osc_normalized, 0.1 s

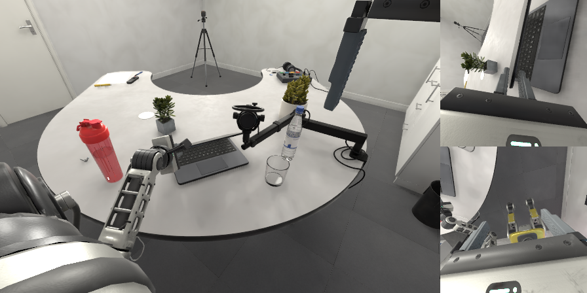R 340 28 483, 0 0 -100, 0 -100 0, 110. L 434 519 134, 76 43 -49, -25 -51 -82, 20. Camera 107 55 571, 61 50 -61, 64 -77 0

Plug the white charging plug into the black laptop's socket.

[0.000, 0.000, 0.000, 0.000, 0.000, 0.000, -1.00, 0.000, 0.000, 0.000, 0.000, 0.000, 0.000, 0.64]
